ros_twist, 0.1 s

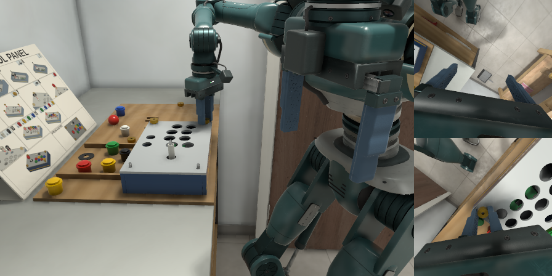R 289 -238 82, 0 0 -100, 83 55 0, 23. L 335 289 256, 0 0 -100, 0 100 0, 110. Base. Camera 546 537 401, -29 -86 -42, -95 32 -1

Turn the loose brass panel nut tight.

right_twist: {linear: {x: 0.000, y: 0.000, z: 0.000}, angular: {x: 0.00, y: 0.00, z: -1.94}}
right_gripper: {position: 0.013}
left_twist: {linear: {x: 0.000, y: 0.000, z: 0.000}, angular: {x: 0.00, y: 0.00, z: 0.00}}
left_gripper: {position: 0.110}
cmd_vel: {linear: {x: 0.000, y: 0.000}, angular: {z: 0.00}}
